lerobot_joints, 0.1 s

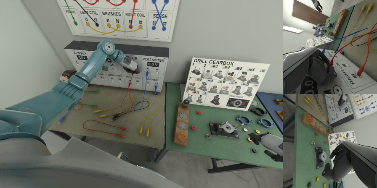R joints -8 30 25 129 52 -83 -51, 376 -371 163, 30 -26 -92, 66 75 0, 11, tips 18 28 106, 17 66 108, 6 43 74. L joints 47 31 -20 74 70 -77 -86, 595 269 181, 46 4 -89, -7 100 1, 0, tips 22 -37 105, 18 -58 108, 6 -45 62. Torso joints 407. Base. Head 21 51. Camera 109 28 618, 59 23 -77, 36 -93 0
{"right_j1.pos": -8.2, "right_j2.pos": 29.7, "right_j3.pos": 24.9, "right_j4.pos": 129.4, "right_j5.pos": 52.4, "right_j6.pos": -82.8, "right_j7.pos": -51.4, "right_grip.pos": 12, "right_thumb_x.pos": 17.9, "right_thumb_y.pos": 28.2, "right_thumb_z.pos": 106.4, "right_index_x.pos": 17.4, "right_index_y.pos": 65.7, "right_index_z.pos": 107.8, "right_middle_x.pos": 6.4, "right_middle_y.pos": 43.0, "right_middle_z.pos": 73.6, "left_j1.pos": 46.6, "left_j2.pos": 31.2, "left_j3.pos": -20.0, "left_j4.pos": 73.9, "left_j5.pos": 69.8, "left_j6.pos": -76.7, "left_j7.pos": -85.7, "left_grip.pos": 0, "left_thumb_x.pos": 21.8, "left_thumb_y.pos": -37.3, "left_thumb_z.pos": 104.8, "left_index_x.pos": 18.5, "left_index_y.pos": -57.6, "left_index_z.pos": 107.7, "left_middle_x.pos": 6.1, "left_middle_y.pos": -44.6, "left_middle_z.pos": 62.5, "t1.pos": 406.9, "forward.pos": 0.0, "left.pos": 0.0, "turn_left.pos": 0.0, "pan.pos": 21.2, "tilt.pos": 50.5}

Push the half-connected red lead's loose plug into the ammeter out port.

{"right_j1.pos": -8.1, "right_j2.pos": 29.7, "right_j3.pos": 24.9, "right_j4.pos": 129.4, "right_j5.pos": 52.3, "right_j6.pos": -82.8, "right_j7.pos": -51.4, "right_grip.pos": 12, "right_thumb_x.pos": 18.4, "right_thumb_y.pos": 28.3, "right_thumb_z.pos": 106.7, "right_index_x.pos": 17.4, "right_index_y.pos": 65.7, "right_index_z.pos": 107.1, "right_middle_x.pos": 6.3, "right_middle_y.pos": 43.3, "right_middle_z.pos": 73.5, "left_j1.pos": 47.3, "left_j2.pos": 30.9, "left_j3.pos": -20.1, "left_j4.pos": 72.7, "left_j5.pos": 69.8, "left_j6.pos": -76.6, "left_j7.pos": -86.3, "left_grip.pos": 0, "left_thumb_x.pos": 20.8, "left_thumb_y.pos": -52.3, "left_thumb_z.pos": 95.8, "left_index_x.pos": 21.4, "left_index_y.pos": -41.6, "left_index_z.pos": 97.7, "left_middle_x.pos": 6.1, "left_middle_y.pos": -44.6, "left_middle_z.pos": 62.4, "t1.pos": 406.9, "forward.pos": 0.0, "left.pos": 0.0, "turn_left.pos": 0.0, "pan.pos": 21.2, "tilt.pos": 50.5}
